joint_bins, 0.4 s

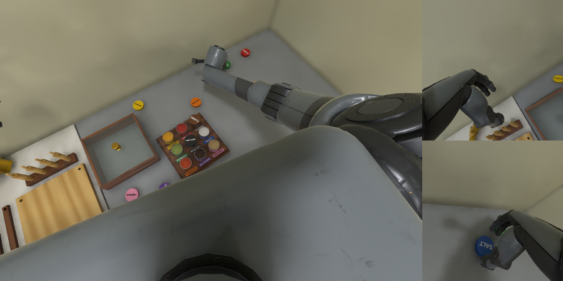R joints 35 22 -40 46 2 -52 78, 683 -300 41, 0 -2 -100, 80 -60 1, 59, tips 17 9 123, 27 85 125, 6 84 124, -13 40 67. L joints 73 111 -82 113 -99 43 -141, 513 382 370, 1 -1 -100, -98 -19 -1, 53, tips 17 -12 124, 27 -81 125, 6 -81 125, -13 -41 66. Torso joints 880. Base. Head -23 69. Camera 101 -22 748, 33 -14 -93, -39 -92 0

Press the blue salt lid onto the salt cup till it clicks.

134 119 123 102 125 144 135 120 128 133 128 128 123 128 128 123 128 128 128 128 128 129 128 129 128 128 129 140 128 128 128 128 128 128 128 128 128 128 128 128 128 128 128 128 128 128
